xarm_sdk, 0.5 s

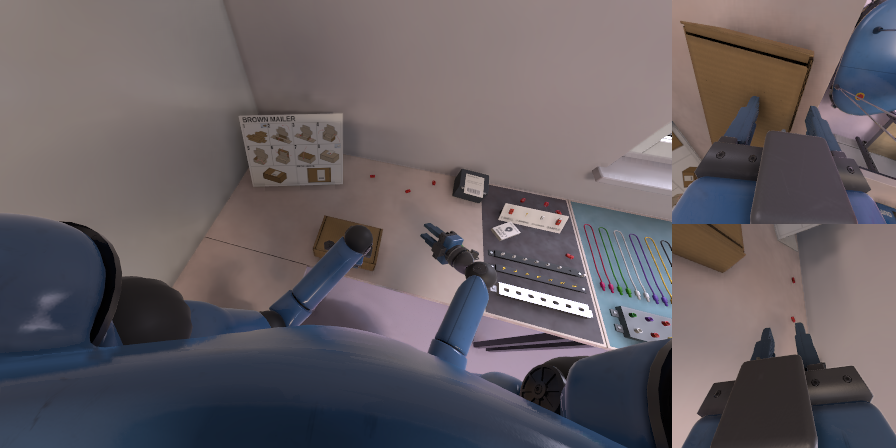R 533 -239 137, 77 49 -41, 48 -1 88, 32. L 426 -7 83, 21 -2 -98, -97 8 -21, 68. Base. Camera 97 11 851, 50 8 -86, 17 -99 0
right.set_servo_cartesian([532.8, -239.5, 136.8, 115.2, -14.0, 115.7])
right.set_gripper_position(290)
left.set_servo_cartesian([426.5, -6.6, 82.5, -167.6, -0.1, -94.9])
left.set_gripper_position(615)
base.move(0.0, 0.0, 0.0)

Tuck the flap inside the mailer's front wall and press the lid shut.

right.set_servo_cartesian([635.4, -345.3, 146.1, 119.9, -7.1, 95.8])
right.set_gripper_position(254)
left.set_servo_cartesian([428.1, 1.6, 106.6, -167.6, -0.1, -93.9])
left.set_gripper_position(614)
base.move(-0.1, 0.0, 0.0)
